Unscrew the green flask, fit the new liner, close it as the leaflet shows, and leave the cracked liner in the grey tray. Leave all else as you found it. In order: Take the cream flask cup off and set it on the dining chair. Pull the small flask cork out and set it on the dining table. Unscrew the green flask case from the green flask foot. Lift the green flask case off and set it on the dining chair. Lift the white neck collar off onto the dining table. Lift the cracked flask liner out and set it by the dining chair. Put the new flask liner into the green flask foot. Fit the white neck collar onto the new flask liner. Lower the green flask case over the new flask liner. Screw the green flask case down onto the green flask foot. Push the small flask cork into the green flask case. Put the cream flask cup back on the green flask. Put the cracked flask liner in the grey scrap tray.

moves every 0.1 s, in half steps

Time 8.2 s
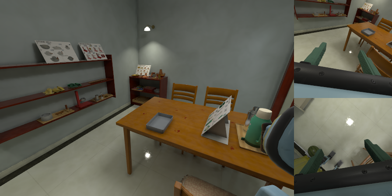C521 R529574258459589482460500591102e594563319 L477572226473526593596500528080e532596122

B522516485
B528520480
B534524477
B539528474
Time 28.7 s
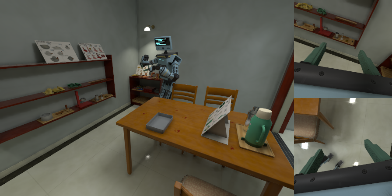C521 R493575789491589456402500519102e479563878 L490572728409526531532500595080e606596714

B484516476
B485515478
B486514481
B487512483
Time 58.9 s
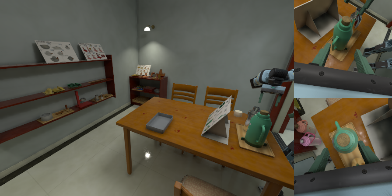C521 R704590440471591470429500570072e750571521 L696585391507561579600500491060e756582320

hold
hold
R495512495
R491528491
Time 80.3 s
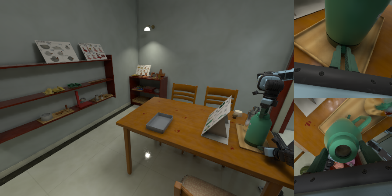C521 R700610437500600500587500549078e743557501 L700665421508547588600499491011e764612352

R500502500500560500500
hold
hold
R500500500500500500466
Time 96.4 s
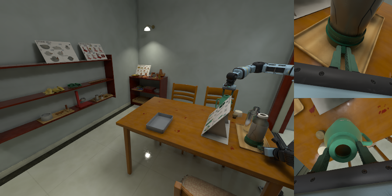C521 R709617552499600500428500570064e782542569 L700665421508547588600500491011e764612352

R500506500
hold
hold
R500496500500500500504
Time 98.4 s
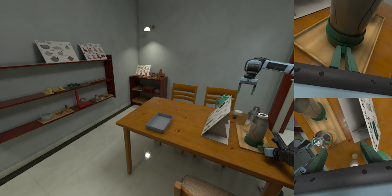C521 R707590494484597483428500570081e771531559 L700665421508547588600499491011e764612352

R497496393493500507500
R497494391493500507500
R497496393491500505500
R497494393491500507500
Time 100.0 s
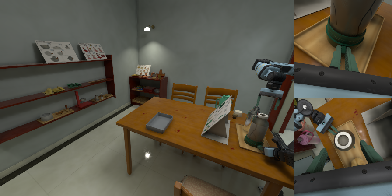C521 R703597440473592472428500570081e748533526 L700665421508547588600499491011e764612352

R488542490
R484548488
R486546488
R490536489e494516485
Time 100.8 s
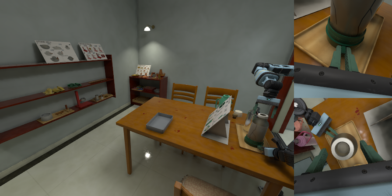C521 R699610437473592472428500570081e746540520 L700665421508547588600499491011e764612352

R500500500498500500460
R500500500498500500460
R500500500500500500460
R500500500500500500468
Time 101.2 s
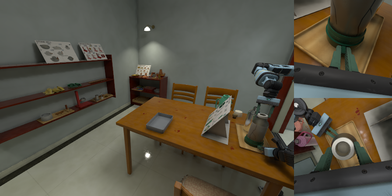C521 R700610437473592471428500570053e746540521 L700665421508547588600499491011e764612352

hold
R500500500
R500496500
R500478500
R503458506
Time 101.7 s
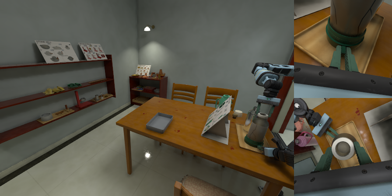C521 R700608437473592471428501570053e746539521 L700665421508547588600499491011e764612352

R519456532500498500500
R537466561500494500500
R548476580500494500500
R553484588502494500500e547482588
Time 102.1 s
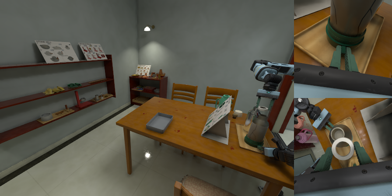C521 R706600448473592470426500568053e751535534 L700665421508547588600499491011e764612352

R555486591502492500500e555484589
R557486591500492498500e563490590
R557488593500492498500e571496587
R555488591502492500500e576500580
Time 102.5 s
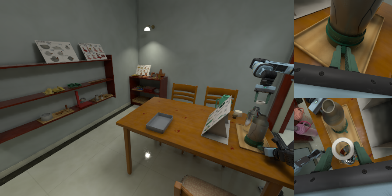C521 R718597468475592469423500563053e765532554 L700665421508547588600499491011e764612352

R555488593502492500500e585502577
R555488593500492498500e593506572
R553492588500492498500e594512564
R550498584502492498500e592514554
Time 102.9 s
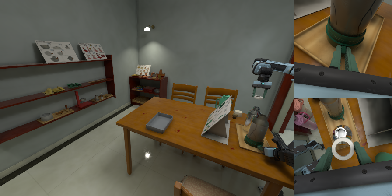C521 R730594488477592468419500559053e785534570 L700665421508547588600499491011e764612352

R545510575502494500500
R537526561500494500500
R529548546500494498500
R521562533500494500500
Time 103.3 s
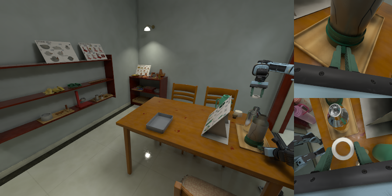C521 R739600502479592467416500555053e801539577 L700665421508547588600499491011e764612352

R511578521502494500500
R505594509
R501602504500496500500e481526495
R500606502500494500500e475526491
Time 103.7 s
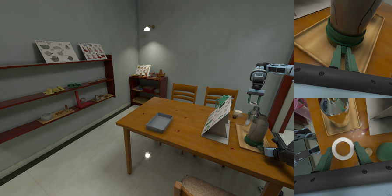C521 R741620505480592466414501551053e801545577 L700665421508547588600499491011e764612352

R500606500e470532490
R500606500500496502500e470538486
R500604500500496502500e470540484
R498602500500496500500e467542482
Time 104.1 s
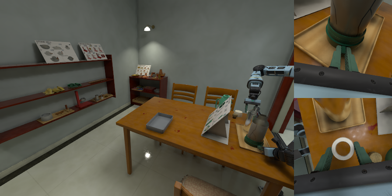C521 R741643505481592466412500548053e794553574 L700665421508547588600500491011e764612352

R500594500500496500500e471542482
R500578500e477536483
R498552500500498502500
R500532500
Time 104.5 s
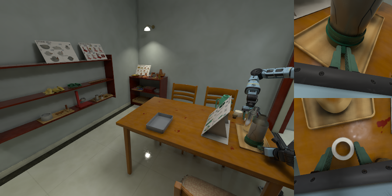C521 R741661504482592465411500546053e788561570 L700665421508547588600499491011e764612352

R500514502
hold
hold
hold
R500504500
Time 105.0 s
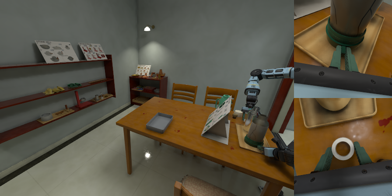C521 R741662505482592465411500545053e788562570 L700665421508547588600499491011e764612352

R500512500
R500520500
R500522500
R500518500
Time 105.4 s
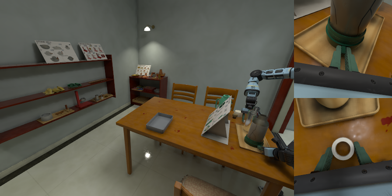C521 R741666505482592465411500545053e787564569 L700665421508547588600499491011e764612352

R500512500500500500521
hold
hold
hold
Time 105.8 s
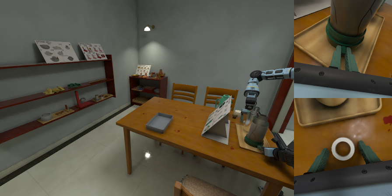C521 R741668505482592465411500545074e787565568 L700665421508547588600499491011e764612352

R500498500500500500508
R503480508
R508458515
R511432521
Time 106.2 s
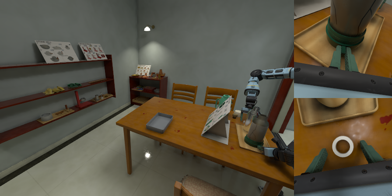C521 R741663506482592465411500545082e789562571 L700665421508547588600499491011e764612352

R511410523498502500496e545446532
R508398513498504500500e546446528
R505396503498506500500e545456522
R498392500498508500500
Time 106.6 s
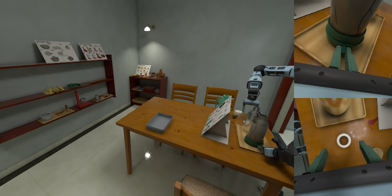C521 R743641509480591465412500548078e800551577 L700665421508547588600500491011e764612352

R500396498498508500500
R495400493498506502500
R492406485498506500500
R484418470498508500500
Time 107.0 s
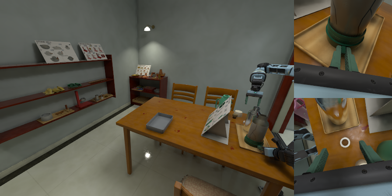C521 R742619508477591465415499553078e807546579 L700665421508547588600499491011e764612352

R476432455496508501500e464474491
R465448440496506501500
R459458425498506502500
R454468416498508502500
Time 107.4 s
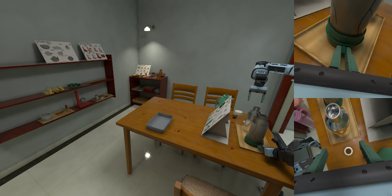C521 R735607495474590464418500558078e794541575 L700665421508547588600499491011e764612352

R451472410498508500500
R451474408496508501500e407478440
R451474408496508503500e412476434
R449474408498508502500
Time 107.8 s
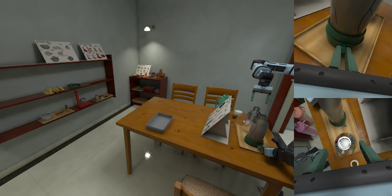C521 R724601475471589465422500563078e774536562 L700665421508547588600500491011e764612352

R451476408498506502500
R451472408496506503500
R451474410496508503500e441484421
R451482412498508502500
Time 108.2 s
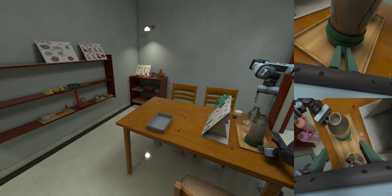C521 R713595455469588465426501567078e758533545 L700665421508547588600499491011e764612352

R452494418498506502500
R464520442
R473536465498502502500
R486530488
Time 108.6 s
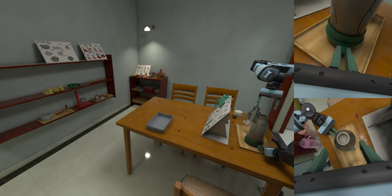C521 R705598441467588465428500569078e750536531 L700665421508547588600499491011e764612352

R495510497
hold
hold
R495512497
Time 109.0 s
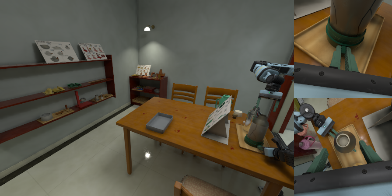C521 R704600441466587465428500570078e750537531 L700665421508547588600499491011e764612352

R491528491
R484542486
R483548482e488522473
R484542484
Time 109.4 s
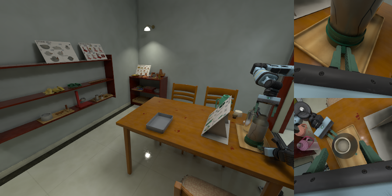C521 R701609437466587465428500569078e748541527 L700665421508547588600499491011e764612352

R488532486
R491522491
R495514495
hold
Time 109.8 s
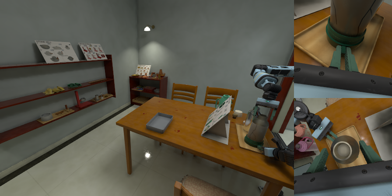C521 R699614436466587465428500569078e747545524 L700665421508547588600499491011e764612352

hold
hold
R500500500500500500460
R500500500500500500460
R500500500500500500460
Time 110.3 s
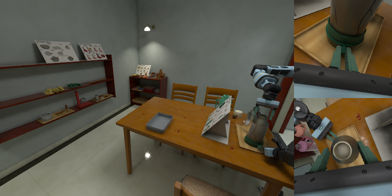C521 R699614436466587465428500569063e747545524 L700665421508547588600499491011e764612352

R500500500500500500460
R500500500500500500472
hold
R498488500
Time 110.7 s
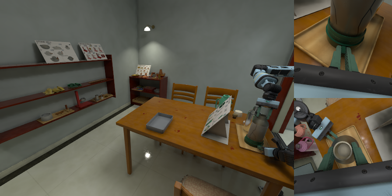C521 R699613435466587465428500569042e747545524 L700665421508547588600499491011e764612352

R500464500
R500432500
R500408500500502500500
R500392500500506500500
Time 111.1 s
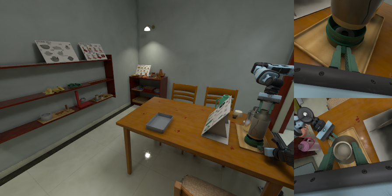C521 R699600436466588465429500570042e747538525 L700665421508547588600500491011e764612352

R502390500500508502500e508436501
R500388500500510502500e510434499
R500392500500510500500e511440494
R498390500498510500500e513444492
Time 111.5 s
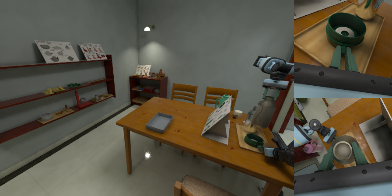C521 R699576436464588469434500575042e749524524 L700665421508547588600499491011e764612352

R498388500498510502500e515444492
R500392502500512502500e514448488
R500394502500512500500e516448486
R497398508498510500500e519450489
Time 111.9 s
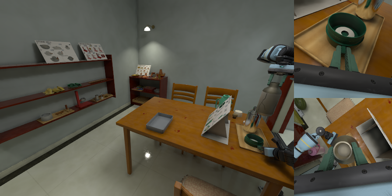C521 R699552436462588472440500580042e753512521 L700665421508547588600500491011e764612352

R493412521498510502500
R489432540500510502500
R486450557500512500500
R480470573500512500500
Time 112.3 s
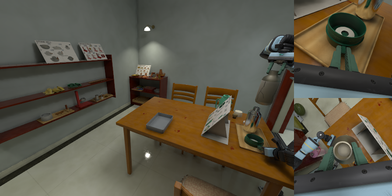C521 R696537444459588475447500585042e757506524 L700665421508547588600499491011e764612352

R474486590500510502500
R474498601500510502500
R472504605500512500500
R473504607500512500500
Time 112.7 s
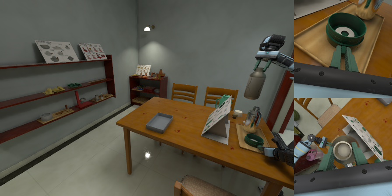C521 R691536466457587478455500589042e761508536 L700665421508547588600499491011e764612352

R473504607500510500500
R473506607500510500500
R473506607500512500500e524514541
R473504607500512500500e523510535
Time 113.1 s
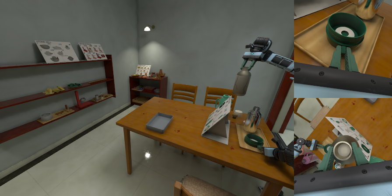C521 R684537489455588482462499592042e766513546 L700665421508547588600499491011e764612352

R473502607498512500500e521512531
R472506605500510500500
R472506605500510500500
R473506607500512500500
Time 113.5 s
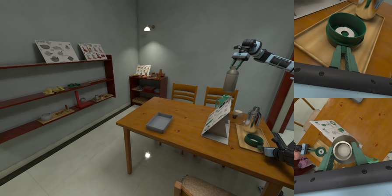C521 R678539513454588485470500595042e769516552 L700665421508547588600500491011e764612352

R473504607500512500500
R474504605500510500500
R474504603500512502500
R472504605500512502500
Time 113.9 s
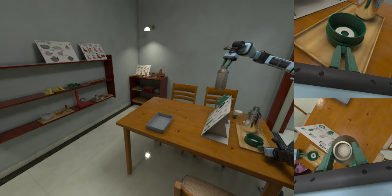C521 R672540537453588489478500598042e770519554 L700665421508547588600499491011e764612352

R472508603500510500500
R475518594500510500500
R479528580500512502500
R483540565500510500500
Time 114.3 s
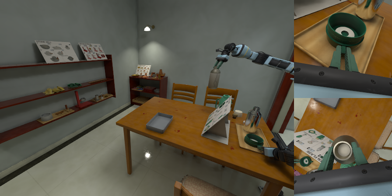C521 R667544558452587493486500599042e766521550 L700665421508547588600499491011e764612352

R487556550502510500500
R489572534502510500500
R495586521500508500500
R497598510500508500500
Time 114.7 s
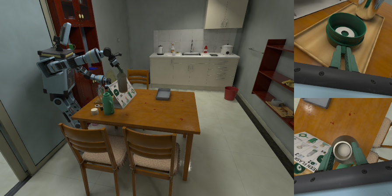C526 R437593582545588518537500407042e337562565 L360698709519547413402499479011e278645756

R501604496500508500500
R498606500502508500500e494542473
R498606500500508500500e497540481
R498606500500506502500e499542492
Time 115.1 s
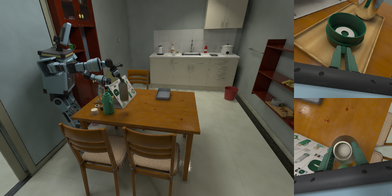C526 R437617581547587515531500405042e336572559 L360698709518547413402499479011e278645756

R500604500500506502500
R500598500500508500500
R500586500500508500500
R498566500
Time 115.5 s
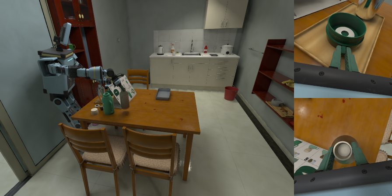C526 R437639581547587512526500403042e336581560 L360698709518547414402500479011e278645756

R498544500500502500500
R498522500500502500500
hold
R500498500
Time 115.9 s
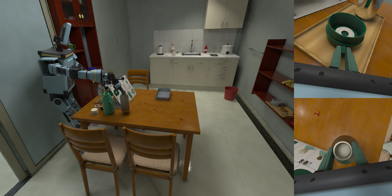C526 R437646581547588512525500403042e336585561 L360698709519547414402500479011e278645756

hold
hold
R500504500
R500510500
